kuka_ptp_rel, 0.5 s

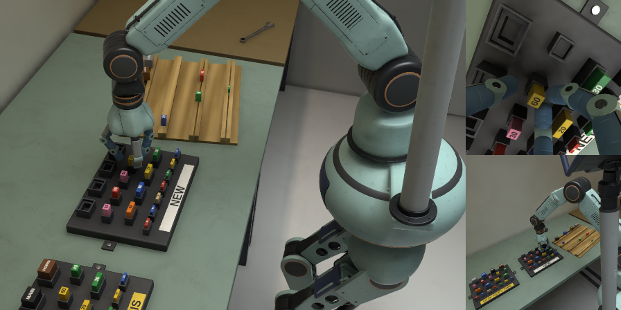R joints -19 32 95 -3 48 -158, 474 172 59, -4 -1 -100, -100 0 4, 23, tips 0 -34 144, 11 6 146, -11 6 146. Torso joints 273. Base. Camera 150 1034 864, 10 -75 -65, -98 -19 7

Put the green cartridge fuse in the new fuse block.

PTP_REL {A1 0.01, A2 0.04, A3 -0.05, A4 0.01, A5 0.03, A6 -0.02}
GRIP(21.5)
SET_thumb({thumb_x 0.0, thumb_y 6.5, thumb_z 2.5})
SET_middle({middle_x -0.3, middle_y 0.9, middle_z 0.1})
